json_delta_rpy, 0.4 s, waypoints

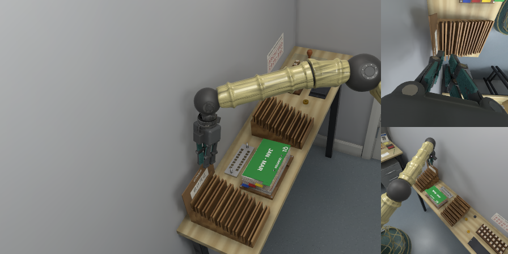R 911 85 283, 3 25 -97, -96 27 4, 15. Base. Camera 367 791 1317, 46 -55 -70, -85 -49 -17

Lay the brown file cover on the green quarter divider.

{"arm": {"position": {"x": 34.2, "y": 28.7, "z": -13.3}, "rotation": {"roll": -14.1, "pitch": 1.6, "yaw": 14.3}}}
